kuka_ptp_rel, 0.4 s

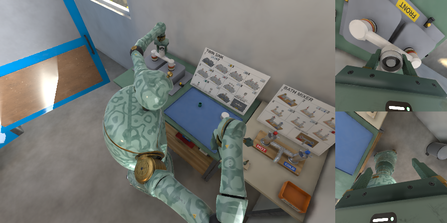R joints 129 48 -88 120 -103 125 -148, 365 -189 381, 0 0 -100, 0 -100 0, 110. L joints 109 107 -88 63 123 -121 -121, 197 773 227, 1 2 -100, -88 47 0, 55. Torso joints 306. Base. Camera 141 -413 1067, 4 56 -83, 99 -10 -3

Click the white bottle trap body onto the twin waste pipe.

L: PTP_REL {A1 -0.22, A2 0.21, A3 0.49, A4 0.54, A5 0.26, A6 -0.64, A7 0.62}
L: GRIP(73.8)
